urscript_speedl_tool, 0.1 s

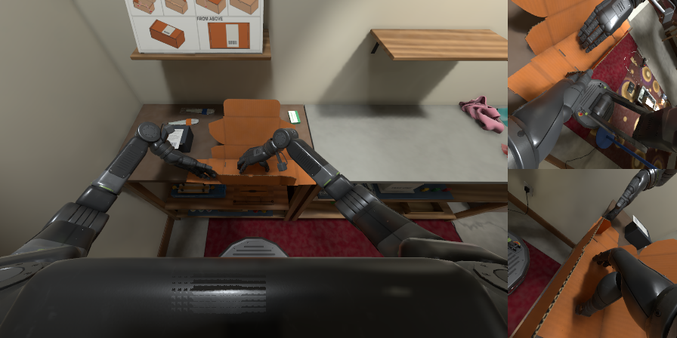R 0 636 380, -3 100 2, -100 -3 -3, 96, tips 16 -11 122, 21 105 125, 4 105 126, -12 107 121, -28 104 102. L -215 551 269, 31 40 -86, -59 -63 -51, 28, tips 55 -104 75, 25 -141 100, 4 -153 102, -18 -142 101, -40 -123 85. Base. Head 0 58. Camera 1412, 0 85 52, 100 0 0

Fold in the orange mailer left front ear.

speedl(in_tool([0.000, 0.000, 0.000, 0.00, 0.00, 0.00]), a=5) # right
rq_move(1) # right
set_thumb([0.000, 0.000, 0.000]) # right
set_index([0.000, 0.000, 0.000]) # right
set_middle([-0.009, 0.016, -0.012]) # right
set_ring([0.000, 0.000, 0.000]) # right
set_little([0.000, 0.000, 0.000]) # right
speedl(in_tool([0.015, -0.014, -0.020, 0.00, 0.00, 0.00]), a=5) # left
rq_move(176) # left
set_thumb([0.000, 0.000, 0.000]) # left
set_index([-0.001, 0.020, 0.028]) # left
set_middle([0.000, 0.000, 0.000]) # left
set_ring([0.000, 0.000, 0.000]) # left
set_little([0.000, 0.000, 0.000]) # left
set_base([0.000, 0.000, 0.00])
set_head([0.00, 0.00])
